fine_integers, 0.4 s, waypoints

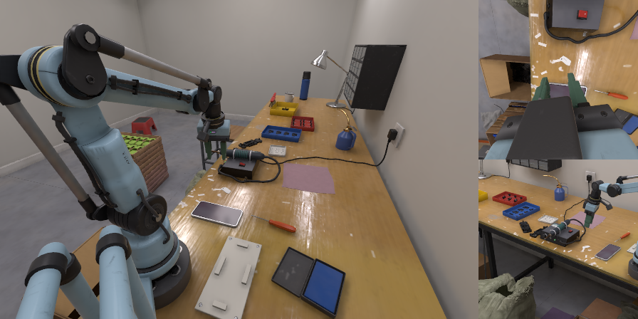R 249 231 165, 10 18 -98, 87 -49 0, 38. Camera 40 -359 493, 39 78 -49, 90 -45 0
24867,23080,16526,-26084,-15325,-2621,3789

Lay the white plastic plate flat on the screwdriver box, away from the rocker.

27271,23579,9120,-19667,-21246,-3022,3789
